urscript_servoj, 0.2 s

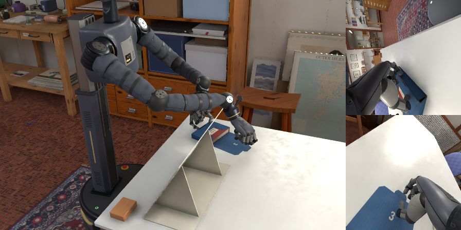R joints 60 11 -70 52 28 -66 68, 701 -117 767, -5 2 -100, 93 -35 -5, 11, tips 17 28 107, 18 65 108, 6 43 74, -10 40 66, -21 39 60. L joints 35 28 -57 95 75 -54 -109, 491 -8 772, 58 -38 -72, 66 73 15, 38, tips 13 -10 114, 15 -84 116, 6 -43 74, -10 -40 66, -21 -40 60. Torso joints 672. Base. Camera 829 -1519 1666, -28 84 -47, 96 29 -4
servoj([1.0512, 0.2002, -1.2298, 0.9082, 0.4879, -1.1494, 1.1805]) # right
rq_move(225) # right
set_thumb([0.017, 0.028, 0.107]) # right
set_index([0.018, 0.065, 0.108]) # right
set_middle([0.006, 0.043, 0.074]) # right
set_ring([-0.010, 0.040, 0.066]) # right
set_little([-0.021, 0.039, 0.060]) # right
servoj([0.6085, 0.4908, -0.9945, 1.6545, 1.3013, -0.9484, -1.8978]) # left
rq_move(153) # left
set_thumb([0.013, -0.010, 0.114]) # left
set_index([0.015, -0.084, 0.116]) # left
set_middle([0.006, -0.043, 0.074]) # left
set_ring([-0.010, -0.040, 0.066]) # left
set_little([-0.021, -0.040, 0.060]) # left
set_torso([0.672])
set_base([0.000, 0.000, 0.0000])

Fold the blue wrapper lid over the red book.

servoj([1.0592, 0.1725, -1.2233, 0.8173, 0.4983, -1.0979, 1.1425]) # right
set_thumb([0.017, 0.028, 0.106]) # right
set_middle([0.006, 0.043, 0.075]) # right
set_ring([-0.009, 0.040, 0.066]) # right
servoj([0.6027, 0.4834, -0.9959, 1.6291, 1.3154, -0.9456, -1.9123]) # left
rq_move(193) # left
set_thumb([0.021, -0.013, 0.115]) # left
set_index([0.015, -0.083, 0.116]) # left
set_middle([0.006, -0.044, 0.074]) # left
set_little([-0.021, -0.039, 0.060]) # left
set_base([0.000, 0.000, 0.0003])
